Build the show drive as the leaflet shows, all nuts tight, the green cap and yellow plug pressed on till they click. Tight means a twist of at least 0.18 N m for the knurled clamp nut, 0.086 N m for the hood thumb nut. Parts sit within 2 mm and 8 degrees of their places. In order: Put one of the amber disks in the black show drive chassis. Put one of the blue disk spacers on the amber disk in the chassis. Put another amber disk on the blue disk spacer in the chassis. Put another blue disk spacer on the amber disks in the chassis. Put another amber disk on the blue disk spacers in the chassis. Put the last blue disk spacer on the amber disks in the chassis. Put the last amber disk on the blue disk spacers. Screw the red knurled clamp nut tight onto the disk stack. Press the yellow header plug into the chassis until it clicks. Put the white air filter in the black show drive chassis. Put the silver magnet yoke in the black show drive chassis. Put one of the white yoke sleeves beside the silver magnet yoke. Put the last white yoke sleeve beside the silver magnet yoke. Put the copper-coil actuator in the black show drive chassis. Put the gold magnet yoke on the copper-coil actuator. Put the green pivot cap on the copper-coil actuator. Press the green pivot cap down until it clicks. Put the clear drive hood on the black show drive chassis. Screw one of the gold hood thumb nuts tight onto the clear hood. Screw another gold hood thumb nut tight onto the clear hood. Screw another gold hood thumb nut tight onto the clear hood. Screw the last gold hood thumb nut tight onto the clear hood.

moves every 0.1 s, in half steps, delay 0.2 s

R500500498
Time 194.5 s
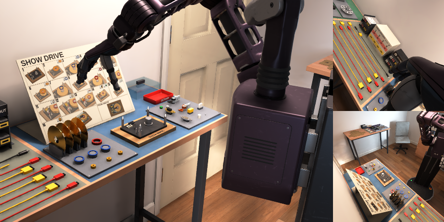C525 R461602500500600500407500536081t513490603i518589604m503590605r489590602l476588586e531549539

hold
Ri501500500r500491501l500498501
Rm501500500r500464495l502480506
Ri502500500m502500500r502446473l505455497
Rr502457456l506449473
Rl503468461
Rl502490471
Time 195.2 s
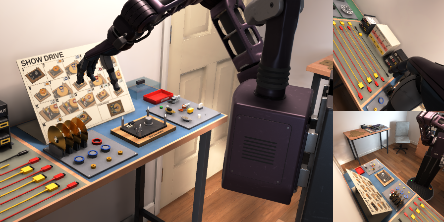C525 R461602500500600500407500536081t513490603i519589604m504590605r490553596l478565591e531549539

Rl500500486
Rt500501500i500499500m500499500r500501496l501500495
R500498496t500512501i500485501m500488500
R500496496t500512501
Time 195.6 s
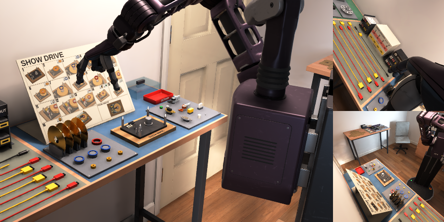C525 R461602500500600500407500536081t513489603i520589604m505590605r491533559l482533553e531549539

Rt500514501i500487500m500488500r500500499
Rt500513500i500489500m500488500
Rt500513500i500488500m500488500
Rt500513500i500488500m500488500
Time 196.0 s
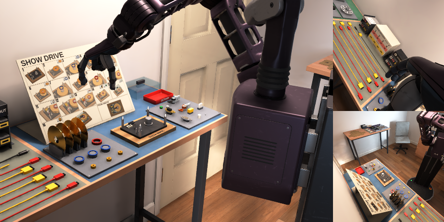C525 R461602500500600500407500536058t513504605i520573605m505576605r491534556l482532550e531548539

Rt500511500i500488500m500488500
Rt500510500i500495500m500488500
Rt500505500i500494500m500495500
R502498496t500504500m500495500
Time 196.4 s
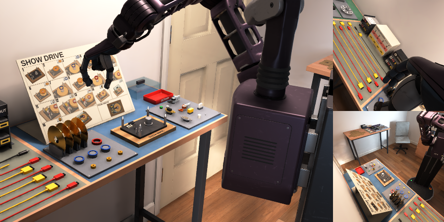C525 R461602500500600500407500536028t513519605i520558606m505561606r491534556l482532550e531548539

R502498494t500504499i500497499m500497499r500500499
Rt501517494i499491497m500490496r500500498l500500498
R500500496t500506498i500496499m500497499r500500499l500500499
Rt501512496i499493498m500494498r500500498l500500498
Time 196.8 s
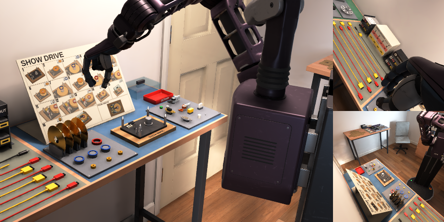C525 R461602500500600500407500536018t513524605i520554605m505555605r491534556l482532550e531548539

Rt500497502i500502501m500501501r500500501l500500501
Rt499492503i501505502m500504502 B501500498
Rt499490503 B508500488
B520500471
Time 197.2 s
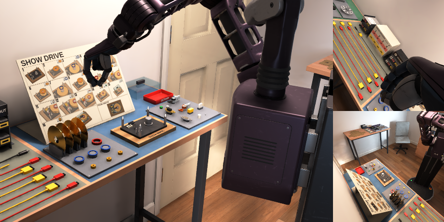C525 R461602500500600500407500536000t513535601i519547603m505548603r492534554l482533549e531548539

B533500453
B541499442
B544499438
B542499440
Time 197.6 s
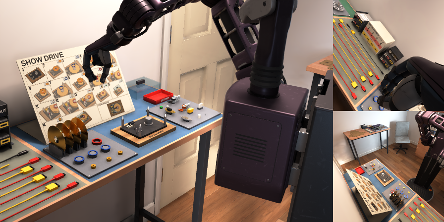C525 R457602513500600500411500545015t512525604i520553606m505553605r492534556l482533550e530548548

B534500451
B522500467
B509500487
hold
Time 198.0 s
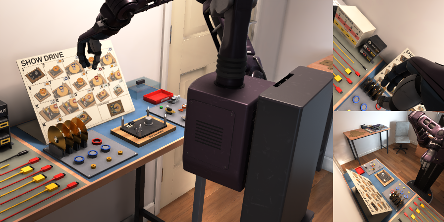C525 R451602538500600500419500559015t512525604i520553606m505553605r492534556l482533550e530548558

hold
hold
hold
hold
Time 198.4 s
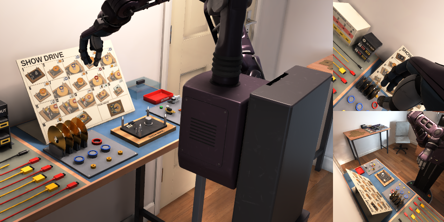C525 R452601539500600500420500560015t512525604i520553606m505553605r492534556l482533550e530548558

hold
hold
R500498496
R500488498e500488500
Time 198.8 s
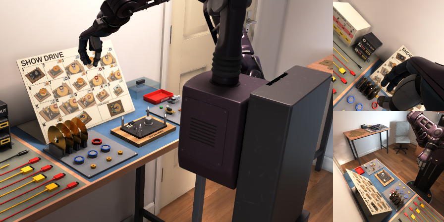C525 R451602539500600500420500560015t512525604i520553606m505553605r492534556l482533550e529548558

R500472498e500472500
R500454496e500458500
R500446496e500454500
R500446496e502452498
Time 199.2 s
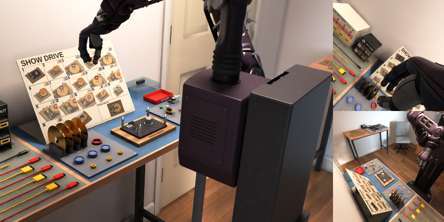C525 R451599539500600500420500560015t512525604i520553606m505553605r492534556l482533550e530546558

R500450498e500454498
R498460498e498456500
R498476498e496466502
hold
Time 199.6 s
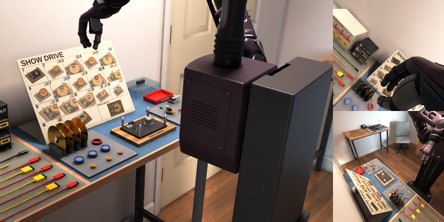C525 R451589539500600500420500560015t512525604i520553606m505553605r492534556l482533550e530536558

hold
hold
hold
hold
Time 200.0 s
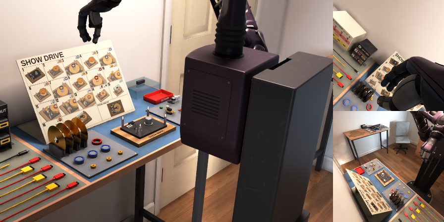C525 R451586539500600500420500560015t512525604i520553606m505553605r492534556l482533550e529532558

hold
R500500492498500500500
R498506484490502500500
R498514472478504498500
R496518458466506498500e490514512
R494522444454508496500e486516516
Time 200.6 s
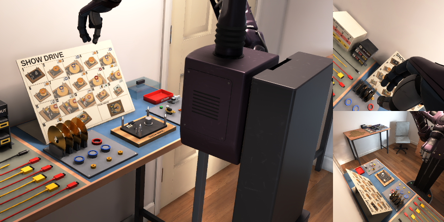C525 R451587537500600495420503560015t512525604i520553606m505553605r492534556l482533550e529533559

R494520430440512494500e484522520
R492516420428516492500e480530526
R492506412420522490500e478538528
R490492406410528484500e476542530
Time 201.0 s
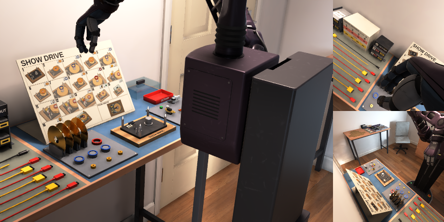C525 R450590524502592461425527560015t512525604i520553606m505553605r492534556l482533550e525537563

R484474404398532478500e474550532
R476454412390538472500e474556534
R468436430384546464500e476562536
R458424454380550456500e478566536
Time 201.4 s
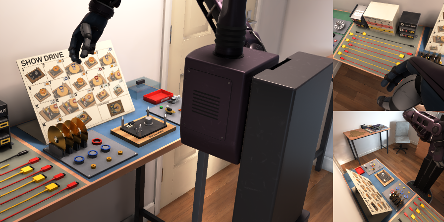C525 R448588507499558418439564546015t512525604i520553606m505553605r492534556l482533550e521544567

R446416484374554446500e478574536
R432420518372554438500e480578534
R422432552368556428500e486582534
R414456582366554418500e488586530
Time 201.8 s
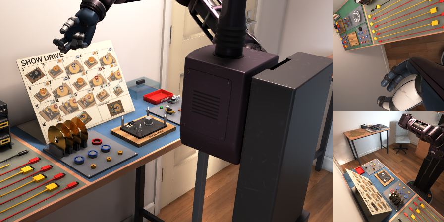C525 R439571496473485405472596493015t512525604i520553606m505553605r492534556l482533550e517556574

R412488608366550412500e492590528
R416524624366548408500e496590524
R426562630366544404500e504588522
R442596624368538402500
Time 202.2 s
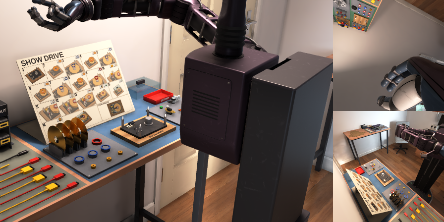C525 R421560513424449461501560420015t512525604i520553606m505553605r492534556l482533550e514572579

R458622612372532402500
R478642594376528404500
R500654578386528406500e518584508
R524662568408528408500e526580508
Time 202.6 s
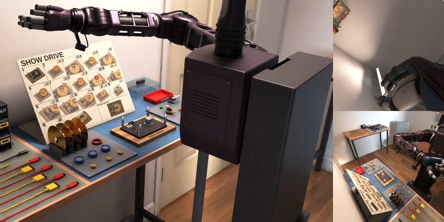C525 R407583543402514514482465408015t512525604i520553606m505553605r492534556l482533550e516593584

R548654562446522416500e534562510
R566630558486512428500e534536512
R574604552514502440500e536514514
R574582548526494450500e532506512
